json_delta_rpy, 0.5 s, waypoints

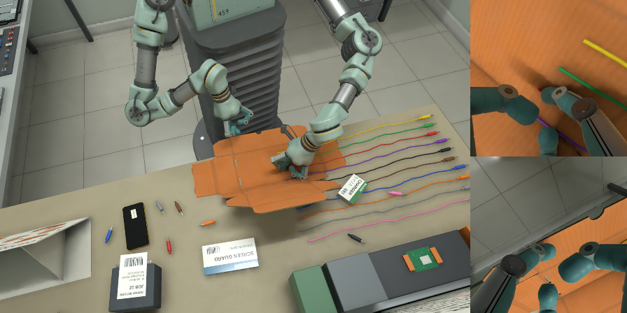R 337 -112 35, 34 15 -93, 83 42 38, 10, tips 0 0 147, 16 10 108, -17 9 109. L 529 -26 17, -11 -43 -89, -75 62 -21, 10, tips 0 -1 146, 17 -9 108, -16 -10 108. Base. Camera 926 -297 944, -47 13 -87, 38 92 -7

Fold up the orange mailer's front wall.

{"right": {"position": {"x": -4.5, "y": 42.1, "z": -41.4}, "rotation": {"roll": 4.9, "pitch": -9.8, "yaw": -11.6}, "thumb": {"thumb_x": 0.0, "thumb_y": 0.2, "thumb_z": -0.2}, "index": {"index_x": 0.6, "index_y": 0.1, "index_z": 0.6}, "middle": {"middle_x": 0.2, "middle_y": 0.9, "middle_z": 0.2}}, "left": {"position": {"x": -6.6, "y": 6.7, "z": -17.1}, "rotation": {"roll": 0.2, "pitch": -0.1, "yaw": 0.0}, "grip": 0.00, "thumb": {"thumb_x": 0.0, "thumb_y": 0.9, "thumb_z": 0.9}, "index": {"index_x": -0.5, "index_y": -0.4, "index_z": -0.3}, "middle": {"middle_x": -0.1, "middle_y": -0.2, "middle_z": 0.9}}, "base": {"forward": 0.0, "left": 0.7, "turn_left": 0.0}}
